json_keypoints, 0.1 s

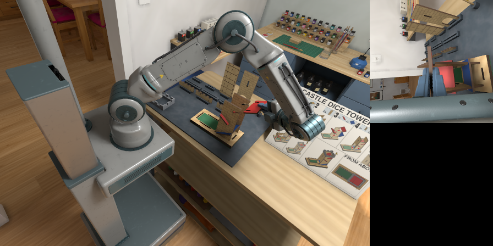R 489 -271 251, 42 80 -43, 5 -49 -87, 5. Base. Camera -186 -489 754, 52 48 -71, 73 -67 9
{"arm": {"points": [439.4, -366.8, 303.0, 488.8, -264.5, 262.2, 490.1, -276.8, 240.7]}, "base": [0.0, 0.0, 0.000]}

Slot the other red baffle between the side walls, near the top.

{"arm": {"points": [435.2, -360.0, 294.6, 484.4, -259.1, 251.1, 485.4, -269.0, 233.7]}, "base": [0.1, 0.0, 0.000]}
